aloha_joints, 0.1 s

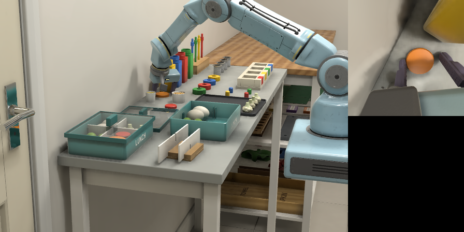R joints 7 59 -25 75 11 35 8, 702 -268 16, 26 -28 -92, -75 -66 -1, 64. Torso joints 520. Base. Camera 54 1686 516, 27 -92 -28, -96 -28 0
[0.119, 1.022, -0.431, 1.302, 0.184, 0.614, 0.135, 0.88, 0.520, 0.000, 0.000, 0.000]

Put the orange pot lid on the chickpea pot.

[0.117, 1.022, -0.432, 1.304, 0.184, 0.613, 0.136, 0.70, 0.520, 0.000, 0.000, 0.000]
